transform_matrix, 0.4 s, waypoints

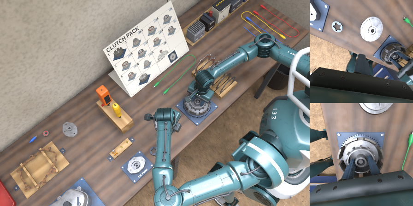R 427 67 57, 1 3 -100, 97 23 2, 36. L 383 277 145, -2 -20 -98, 32 -93 18, 0. Base. Camera 82 597 1328, 34 -27 -90, -68 -74 -4
right matrix: -0.229 0.973 0.015 0.427 0.973 0.229 0.034 0.067 0.030 0.022 -0.999 0.057; gripper: 0.036
left matrix: 0.946 0.322 -0.022 0.383 0.311 -0.929 -0.201 0.277 -0.085 0.183 -0.979 0.145; gripper: 0.000
base: 0.000 0.000 0.000

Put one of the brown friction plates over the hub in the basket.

right matrix: -0.231 0.973 0.018 0.426 0.973 0.230 0.036 0.067 0.031 0.026 -0.999 0.061; gripper: 0.044
left matrix: 0.946 0.322 -0.022 0.384 0.311 -0.929 -0.201 0.277 -0.085 0.183 -0.979 0.145
